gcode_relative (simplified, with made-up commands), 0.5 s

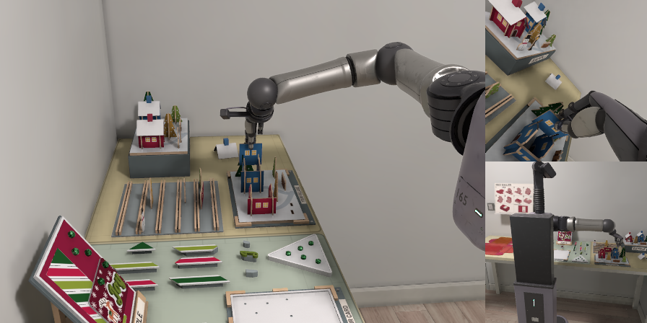R 364 -580 127, 3 -7 -100, -7 -100 7, 0, tips 12 33 105, 20 43 106, 5 44 106, -9 37 47. Base. Camera 511 542 614, -10 -90 -43, -99 11 1

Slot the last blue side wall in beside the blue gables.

G91 G1 X-0.1 Y0.1 Z-14.2 A0.0 B0.0 C0.0 S0.4
M100 (thumb) -0.9 -0.2 -0.6
M100 (middle) 0.3 1.6 0.8
